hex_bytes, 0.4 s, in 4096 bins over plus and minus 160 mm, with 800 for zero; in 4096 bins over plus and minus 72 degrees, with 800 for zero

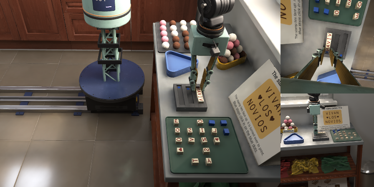R 240 699 814, 0 100 0, -100 0 -1, 24. Base. Camera 751, 1 68 73, 100 -1 0

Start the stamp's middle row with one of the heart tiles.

8B18366ED800800800DD3800800800
